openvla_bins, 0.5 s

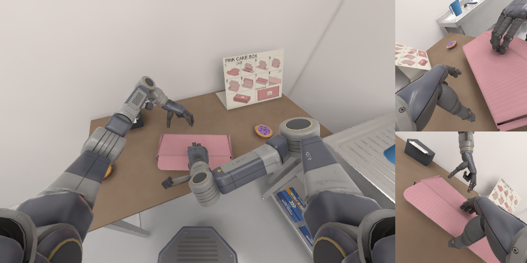R -19 125 609, -4 39 92, -13 -92 38, 85, tips 15 -3 125, 21 97 125, 4 97 125, -13 98 122, -28 98 106. L -89 -34 729, 10 76 65, -99 10 3, 96, tips 15 12 123, 24 -106 124, 6 -106 125, -10 -40 67, -22 -39 60. Base. Head 0 50. Camera 630, 0 -64 -77

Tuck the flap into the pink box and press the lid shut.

128 128 128 128 128 128 225 128 128 128 127 129 127 128 128 129 128 128 128 128 128 128 161 162 132 127 130 131 255 128 128 128 128 128 128 128 128 128 128 128 128 128 128 128 128 128 128 128 128
